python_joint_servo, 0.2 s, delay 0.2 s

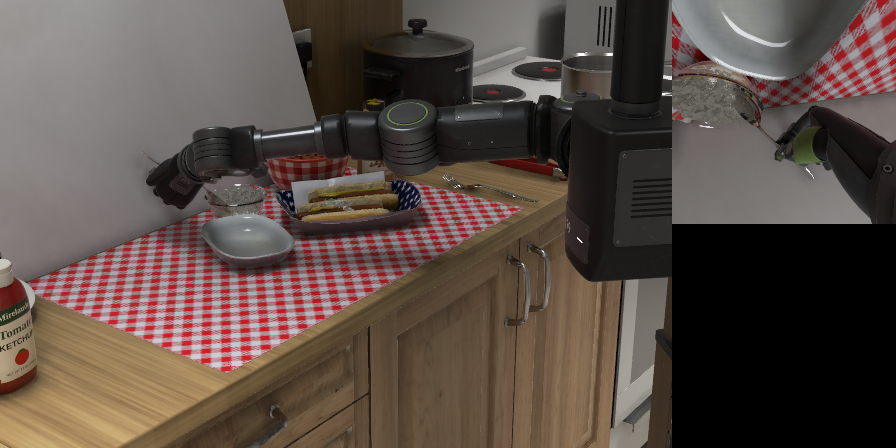R joints 88 22 73 15 48 55 119, 670 -472 93, 8 -100 0, 58 4 -81, 0, tips 14 42 113, 22 55 111, 6 56 115, -12 48 55, -26 46 51. Torso joints 777. Camera 566 1370 712, -8 -93 -36, -100 10 -2
arm.servo_j([1.531, 0.386, 1.267, 0.262, 0.837, 0.968, 2.078])
arm.gripper.move(0.000)
arm.move_thumb(0.014, 0.042, 0.113)
arm.move_index(0.022, 0.055, 0.111)
arm.move_middle(0.006, 0.056, 0.115)
arm.move_ring(-0.012, 0.048, 0.055)
arm.move_little(-0.026, 0.046, 0.051)
torso.move(0.777)

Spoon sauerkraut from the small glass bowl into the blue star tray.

arm.servo_j([1.570, 0.428, 1.201, 0.385, 0.935, 1.015, 1.839])
arm.move_thumb(0.022, 0.071, 0.100)
arm.move_index(0.022, 0.044, 0.106)
arm.move_middle(0.005, 0.042, 0.107)
torso.move(0.775)
